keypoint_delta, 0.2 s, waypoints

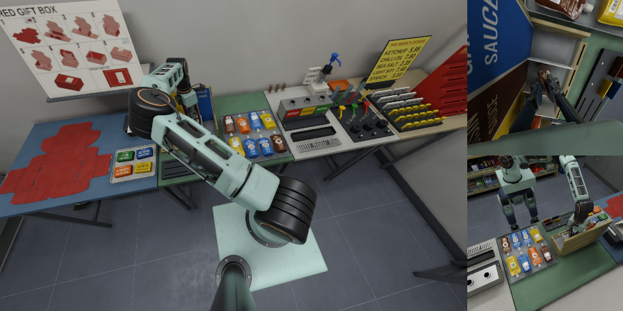R -218 633 598, 0 100 0, 64 0 -76, 14. Base. Camera 758, 0 87 50, 100 0 0

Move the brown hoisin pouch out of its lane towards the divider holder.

R499496499504500497498499504 B500500500
